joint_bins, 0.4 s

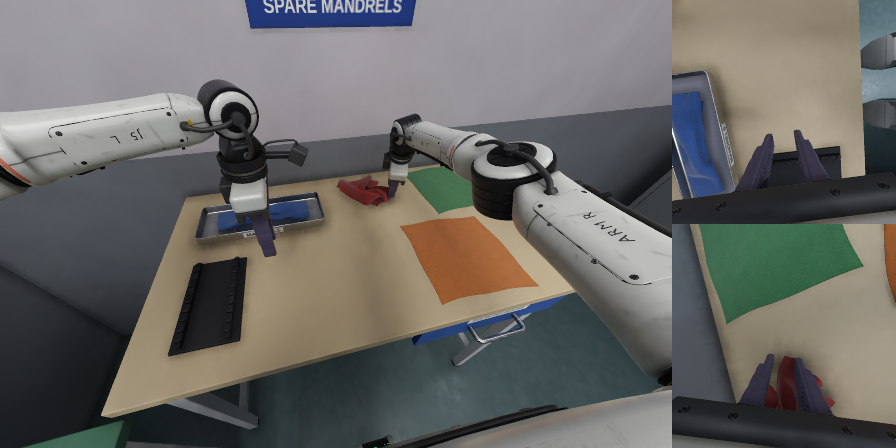R joints 88 14 -114 19 -79 60 -59, 742 -340 874, 35 -15 -92, -85 37 -38, 34. L joints 100 19 -94 86 -81 90 -22, 483 56 972, 0 0 -100, -100 -3 0, 34. Torso joints 353. Base. Head -12 44. Camera 150 -17 1326, 70 -15 -69, -21 -98 0

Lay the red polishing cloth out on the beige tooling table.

129 131 127 135 127 126 131 28 128 128 128 128 128 128 128 68 128 128 128 128 128 128
